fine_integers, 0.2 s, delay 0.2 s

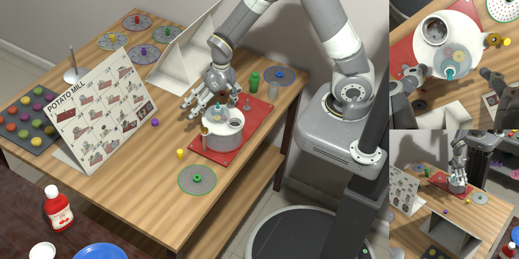R 484 68 171, 2 2 -100, 53 84 2, 99, tips 0 -62 176, 30 125 157, 0 60 178, -30 124 157. Camera -149 1188 1373, 38 -58 -72, -84 -55 0
48399,6751,17096,8720,30077,325,9875,0,-6224,17596,3034,12475,15675,0,5981,17816,-3034,12412,15723

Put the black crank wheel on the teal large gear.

48631,6340,17321,9386,29894,295,9589,0,-5842,17595,3034,12464,15710,0,5600,17815,-3034,12406,15727
